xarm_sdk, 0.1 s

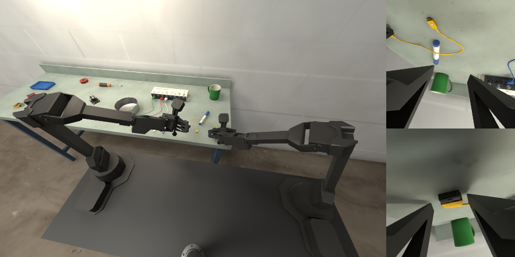R 381 -67 16, 76 13 -64, -17 98 -1, 37. L 320 134 121, 69 -28 -67, 38 93 0, 37. Camera -132 12 641, 62 10 -78, 16 -99 0
right.set_servo_cartesian([381.0, -66.7, 16.0, -179.4, 50.5, -169.5])
right.set_gripper_position(477)
left.set_servo_cartesian([320.0, 133.7, 120.6, 179.9, 48.3, 157.7])
left.set_gripper_position(477)

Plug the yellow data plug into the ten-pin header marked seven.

right.set_servo_cartesian([381.1, -66.1, 16.2, -179.6, 50.5, -169.6])
right.set_gripper_position(240)
left.set_servo_cartesian([320.0, 133.7, 120.5, 179.9, 48.2, 157.7])
